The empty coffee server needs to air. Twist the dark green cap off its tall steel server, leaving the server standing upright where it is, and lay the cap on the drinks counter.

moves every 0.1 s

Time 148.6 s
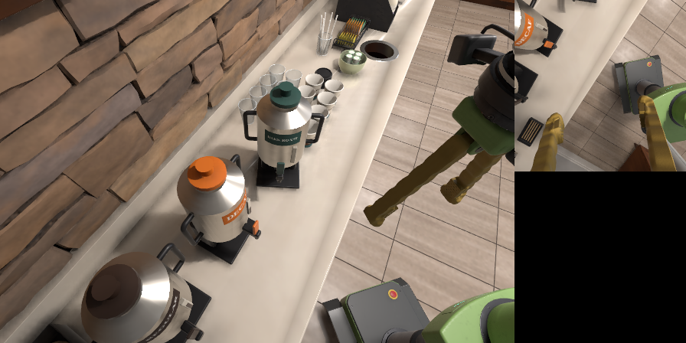C557 R548577287500600500596500528096e683528243

R501499499
R498499504
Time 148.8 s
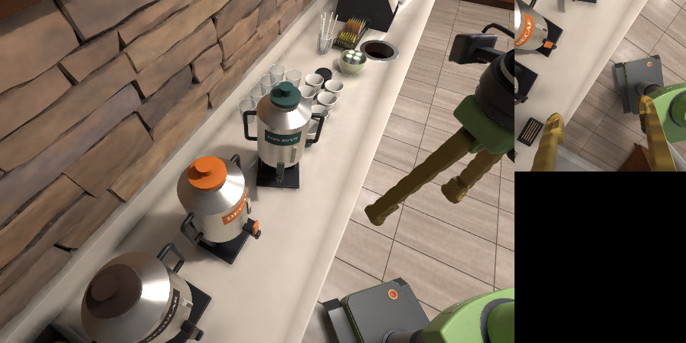C557 R548577287500600500596500528096e683529243

R495500513500500500497
R493501525
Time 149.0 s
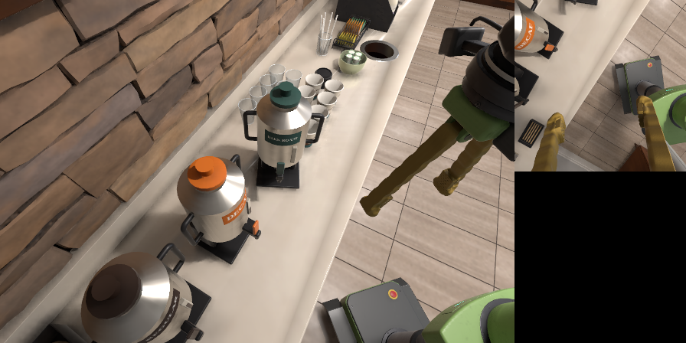C557 R546578291500600499596501528093e681528243

R491502534501500500497
R488504541
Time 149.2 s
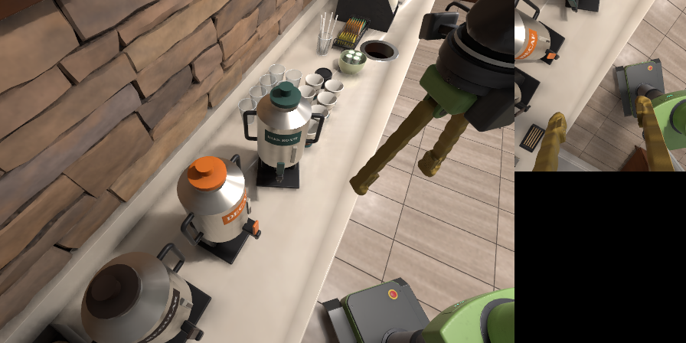C557 R544578300500600499596501528090e677528243

R486506546
R486508549
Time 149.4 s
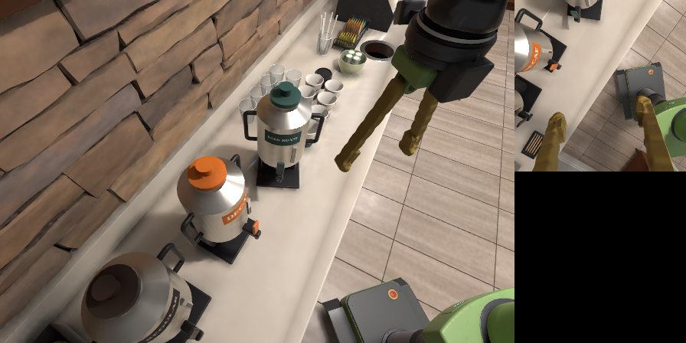C557 R540580310500600499596501528090e671527245

R486509549501500500495
R486509548
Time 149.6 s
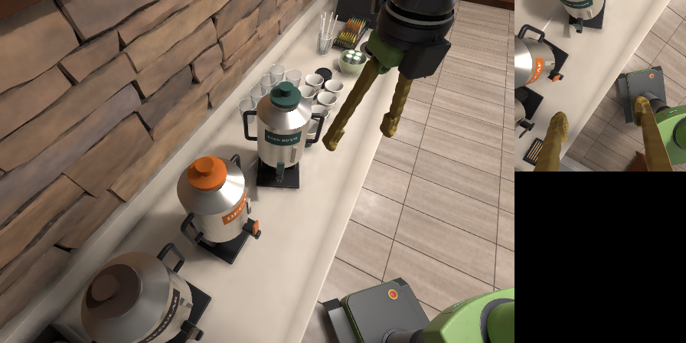C557 R537582321500600499596501529085e664527249

R486510549501500500497
R486512549
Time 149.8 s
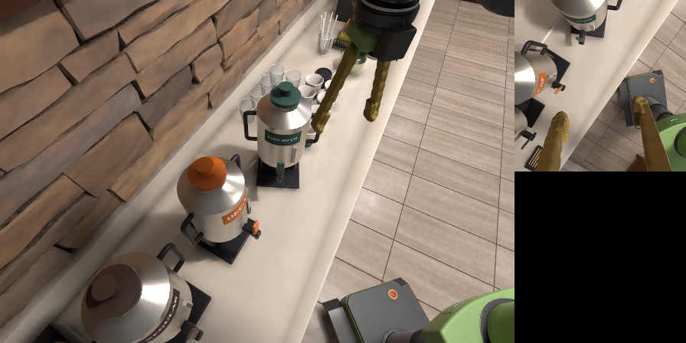C557 R534585333500600499596501529082e657528253

R486512548502500500497
R486512547
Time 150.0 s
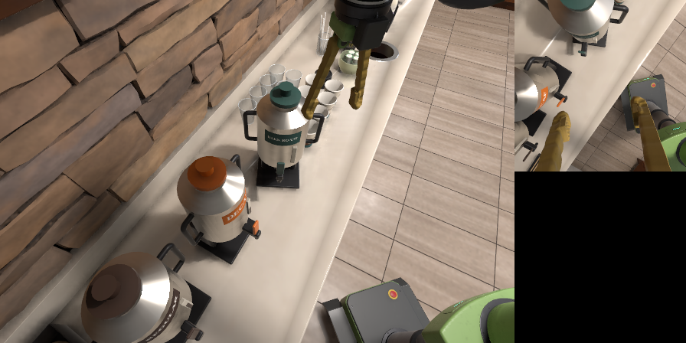C557 R531587344500600499596500529079e650529258

R486513547501500500497
R486514548
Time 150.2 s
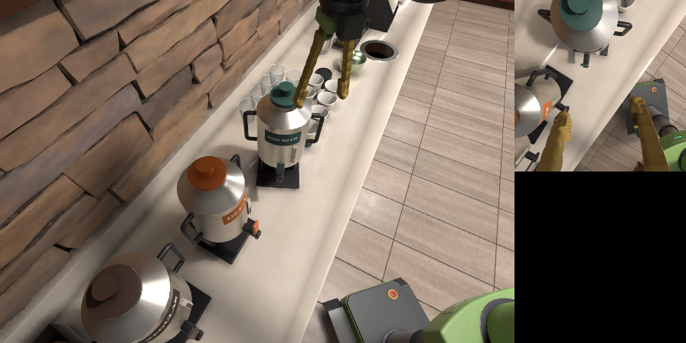C557 R527591354500600499596500529076e643530264

R487515548
R487515547
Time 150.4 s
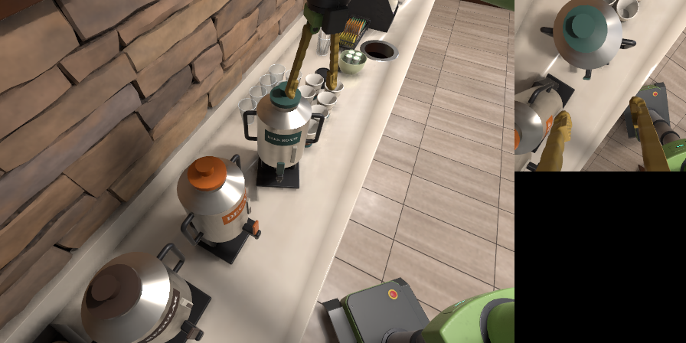C557 R524594365500600499596500529076e637533271

R487514547501500500495
R487515546
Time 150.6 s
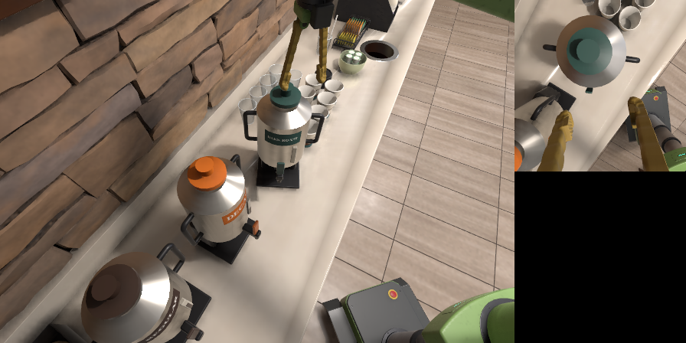C557 R521598376500600499596500529071e631536278

R487515544
R489513538
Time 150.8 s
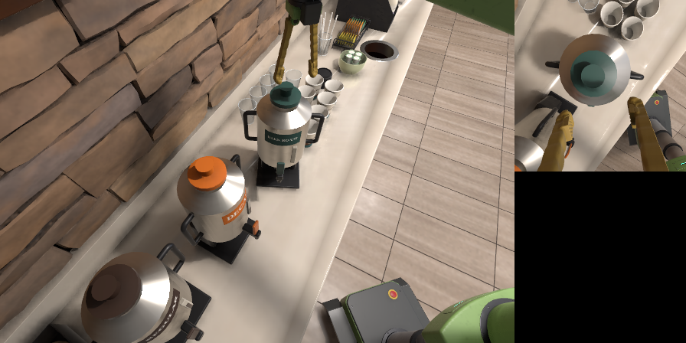C557 R518601385500600499596500529071e625540285

R491512532
R494509524
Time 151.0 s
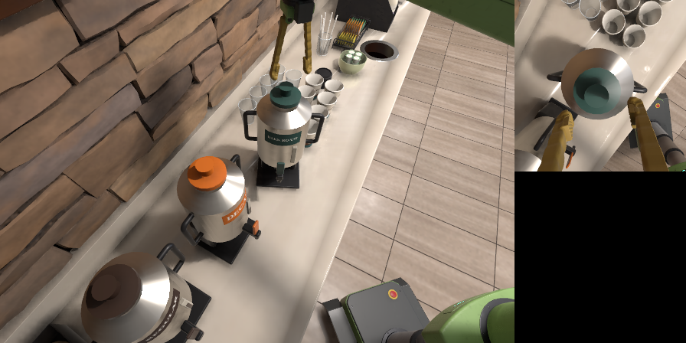C557 R516604392500600499596500529071e621544290

R495507517501500501497
R496504509
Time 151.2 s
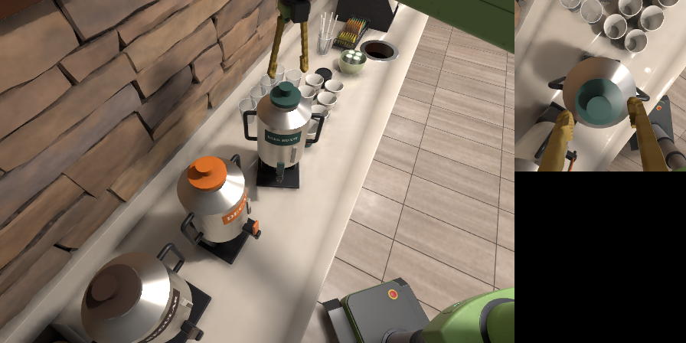C557 R515606396500600499596500529069e619546293

R499500503501500500500
hold
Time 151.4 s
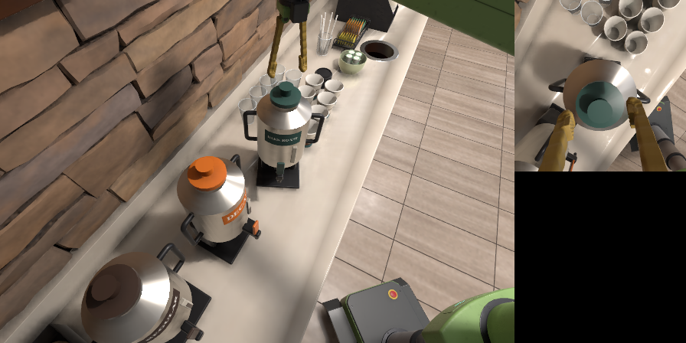C557 R515606396500600500596500529068e618547294

hold
hold
hold
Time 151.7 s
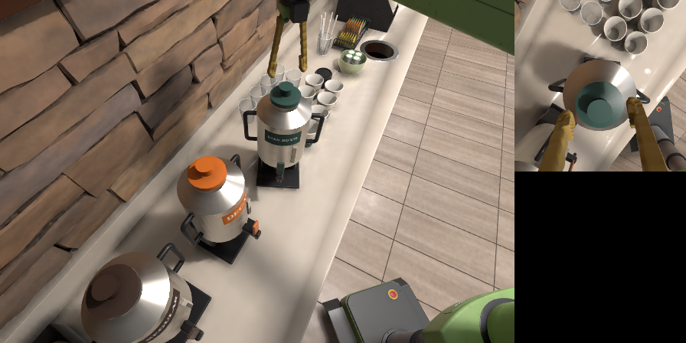C557 R515606396500600500596500529068e618546294

hold
hold
R500498497
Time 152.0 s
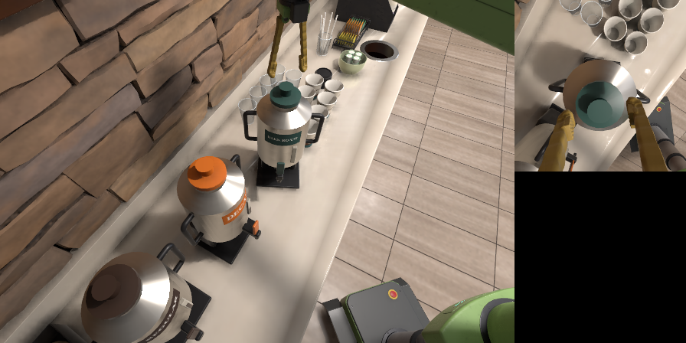C557 R515606396500600500596500529068e618546294

hold
hold
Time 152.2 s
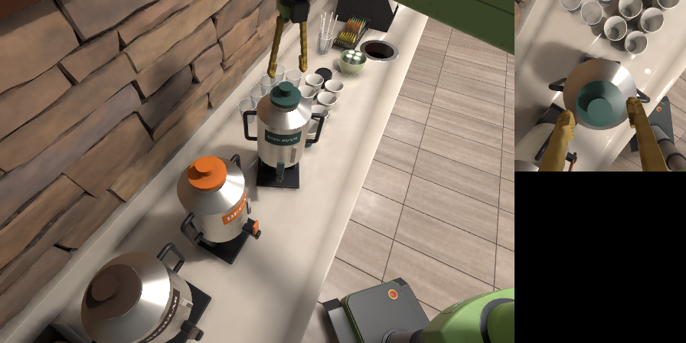C557 R515605396500600500596500529068e618546294

R501498498
hold
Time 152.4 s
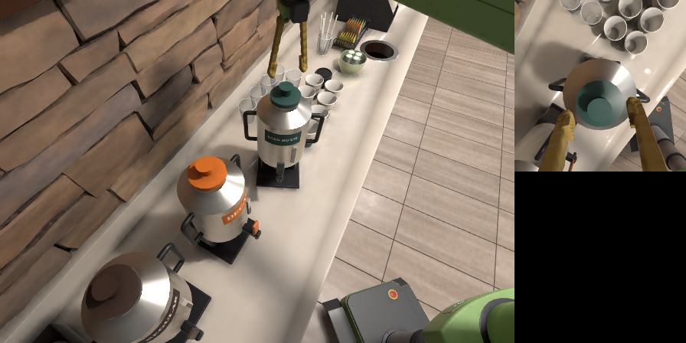C557 R515605396500600500596500529068e618546293

hold
R500512494500500500495
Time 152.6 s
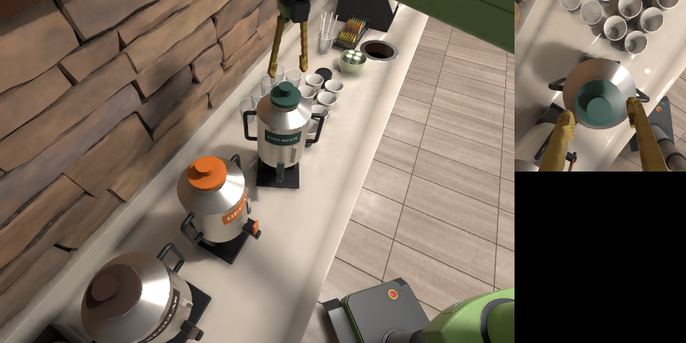C557 R515606395500600500596500529068e618546293

R500525489500500500485
R500527490
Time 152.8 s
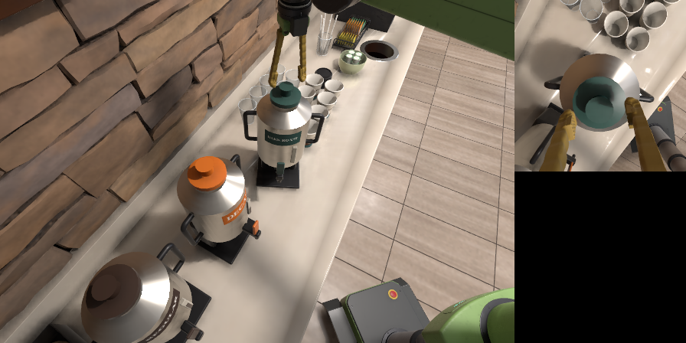C557 R515612393500600500596500529061e619545292

R500523496
R500513499
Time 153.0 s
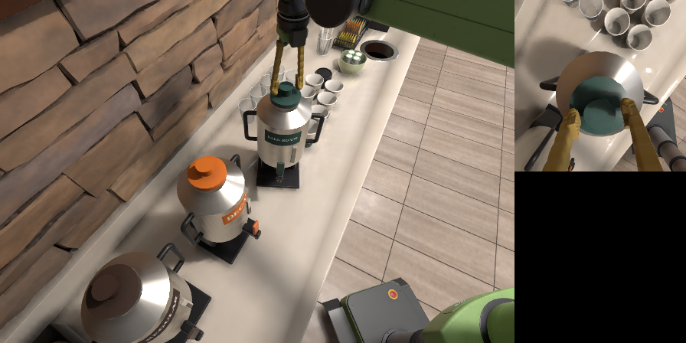C557 R515617393500600500596500529053e620545291

hold
hold
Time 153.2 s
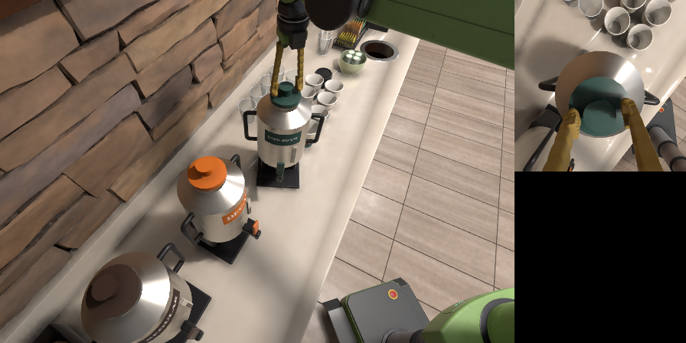C557 R515618393500600500596500529053e620545291

R500498499500500500460
R500499499500500500460
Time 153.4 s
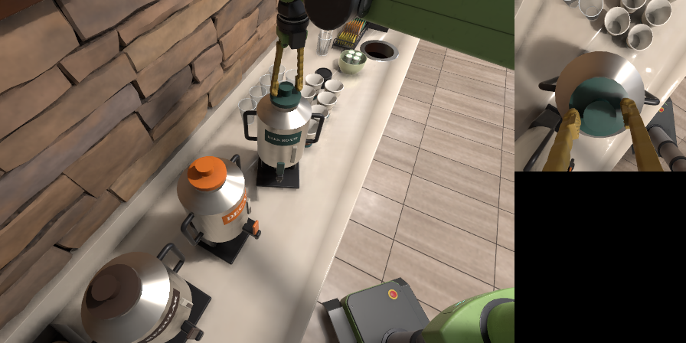C557 R515618393500600500596500529053e619545291

R501499498500500500460
R501498498501500500460
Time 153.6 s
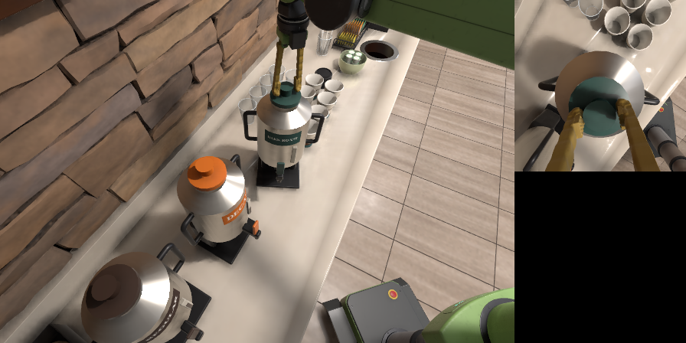C557 R515618393500600500596500529039e620545291

R500498499501500500460
R500499499500500500490
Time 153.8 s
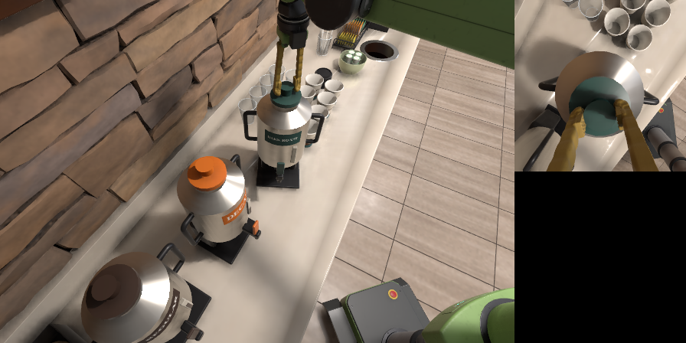C557 R516617393500600500596500529036e620544291

R500500499500500500490
R500500499500500500490
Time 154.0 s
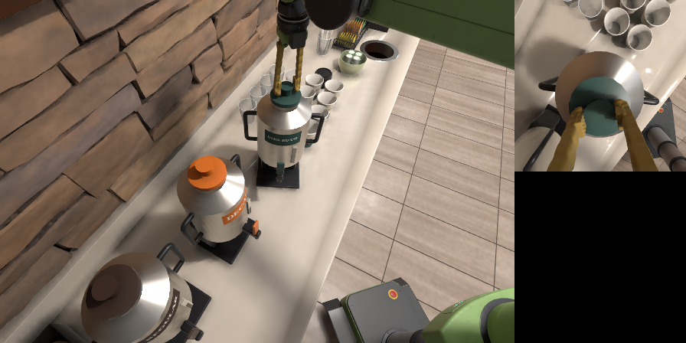C557 R515617393500600500596500529036e620545291

hold
hold
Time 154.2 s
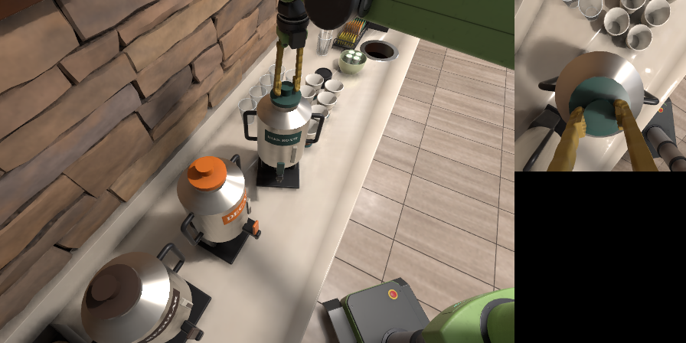C557 R515617393500600500596500529035e619545291

hold
hold
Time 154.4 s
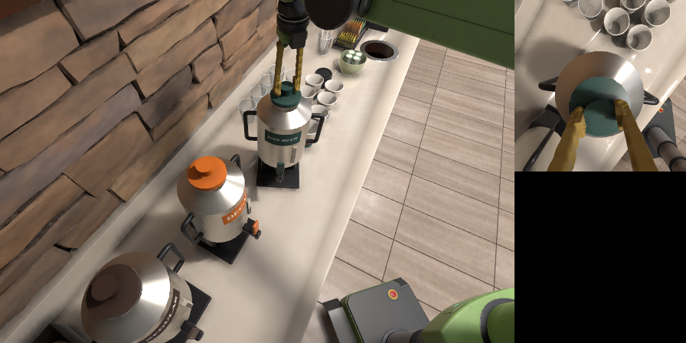C557 R515617393500600500596500529035e619545291

R500499499500495501500
R500499499500488501500
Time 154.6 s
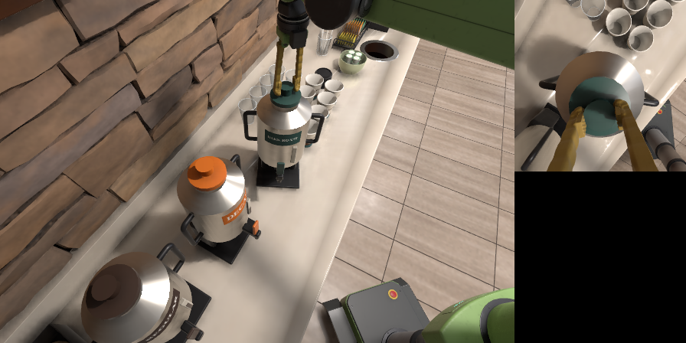C557 R515617393500600500594500534035e620545291

R500498499500482500500
R500498498500477500500
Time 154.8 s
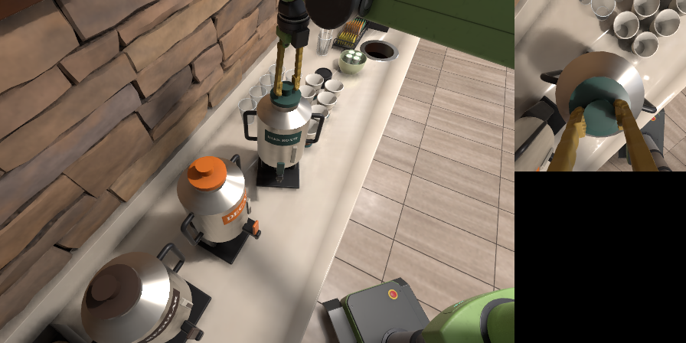C557 R515617393500600500588500548035e620545291

R500498498500472500500
R500497499500468500500
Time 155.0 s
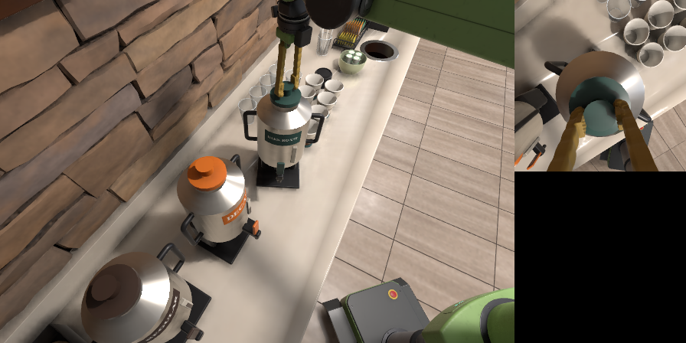C557 R515617393500600500575500566035e620545291

R500497499500467500500
R500498498500467500500
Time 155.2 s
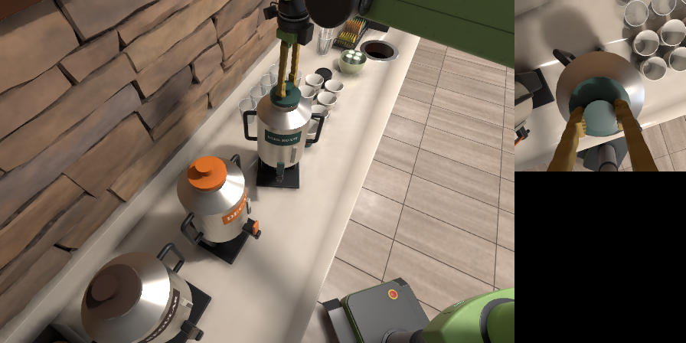C557 R515617393500600500556500583035e620545291

R500498498500466500500
R500498499500466500500
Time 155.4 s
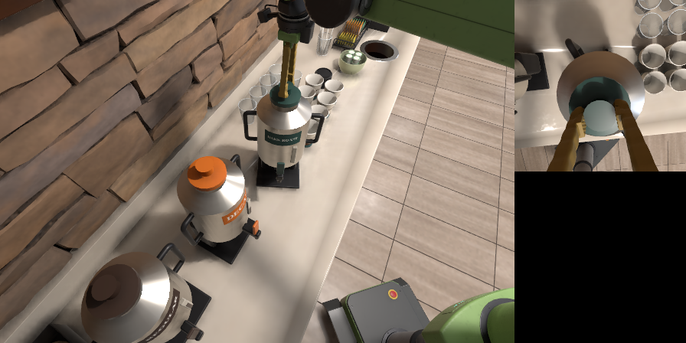C557 R515617393500600500533500594035e620545291

R500498499500468500500
R501497498500471500500
